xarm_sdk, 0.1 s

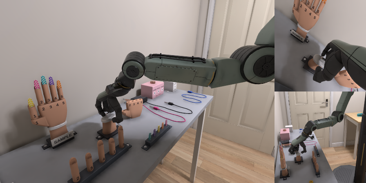R 361 621 59, 0 1 -100, 80 60 1, 30, tips 22 22 129, 22 90 130, 8 52 85, -13 48 76. Base. Camera -157 622 349, 92 -21 -32, -23 -97 -2
arm.set_servo_cartesian([360.7, 621.4, 59.1, 179.5, -0.3, 127.2])
arm.set_gripper_position(221)
arm.move_thumb(21.8, 22.1, 128.9)
arm.move_index(21.7, 90.3, 130.5)
arm.move_middle(7.9, 51.9, 85.2)
arm.move_ring(-13.2, 48.4, 75.8)
base.move(0.0, 0.0, 0.0)

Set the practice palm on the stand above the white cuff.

arm.set_servo_cartesian([360.8, 621.6, 74.9, 179.5, -0.3, 127.2])
arm.set_gripper_position(223)
arm.move_thumb(21.3, 21.4, 128.9)
arm.move_index(21.6, 90.5, 130.5)
arm.move_middle(7.9, 52.0, 87.9)
arm.move_ring(-13.2, 48.4, 79.8)
